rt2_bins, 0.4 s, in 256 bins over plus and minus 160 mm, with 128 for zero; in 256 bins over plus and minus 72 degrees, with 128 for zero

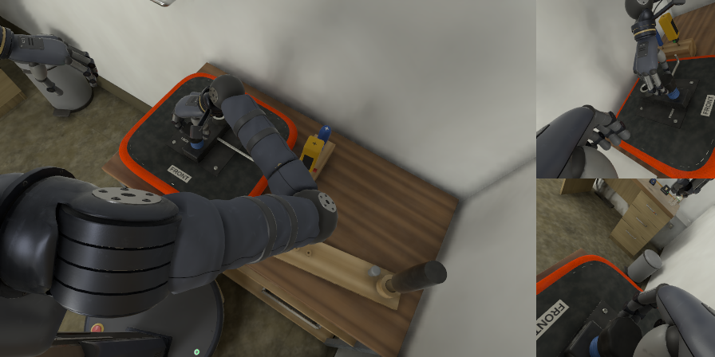R 464 -120 168, 0 0 -100, 24 97 0, 50, tips 14 13 124, 24 78 126, 6 78 125, -10 41 66, -22 39 60. L 442 132 299, 6 -9 -99, -54 84 -10, 61, tips 15 -9 125, 21 -85 126, 4 -85 125, -12 -86 122, -27 -88 109. Base. Camera 23 -361 902, 43 3 -90, 19 -98 6

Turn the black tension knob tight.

0 128 128 128 128 128 55 169 130 138 126 127 120 127 128 121 127 128 128 125 129 128 125 128 128 128 128 128 128 93 128 128 128 128 128 128 128 128 128 128 128 128 128 128 128 128 128 128
